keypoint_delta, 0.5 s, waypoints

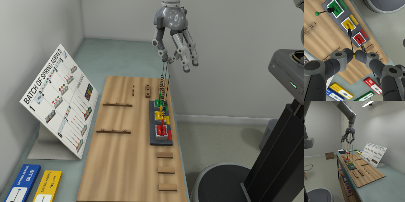R 90 375 765, 7 100 -6, 78 -10 -62, 1, tips 0 -14 176, 30 95 176, 0 10 177, -30 95 176. Base. Camera 708, 5 60 80, 100 -8 0

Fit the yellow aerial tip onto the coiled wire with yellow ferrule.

R498510499497500503505499497t500509496i500501500m500488495r500500500 B500500500
